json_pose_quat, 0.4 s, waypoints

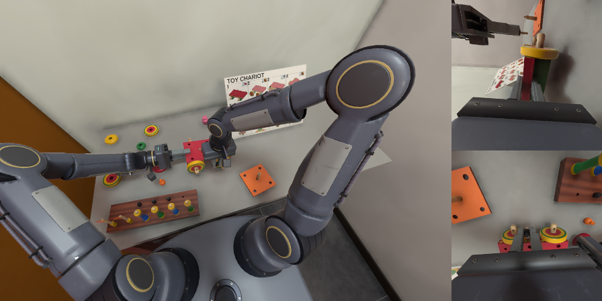R 367 -83 102, 1 12 -99, -3 99 12, 13. L 467 17 76, 0 -99 -15, -1 15 -99, 17. Base. Camera 42 -21 670, 54 -17 -82, -29 -96 0
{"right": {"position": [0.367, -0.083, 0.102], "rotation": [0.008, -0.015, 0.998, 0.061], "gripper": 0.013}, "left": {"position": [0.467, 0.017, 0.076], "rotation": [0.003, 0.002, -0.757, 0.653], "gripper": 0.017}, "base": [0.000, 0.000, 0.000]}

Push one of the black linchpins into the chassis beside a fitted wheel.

{"right": {"position": [0.383, -0.121, 0.089], "rotation": [0.008, 0.001, 0.997, 0.072], "gripper": 0.000}, "left": {"position": [0.467, 0.017, 0.077], "rotation": [0.003, 0.003, -0.752, 0.659], "gripper": 0.000}, "base": [0.000, 0.000, -0.001]}
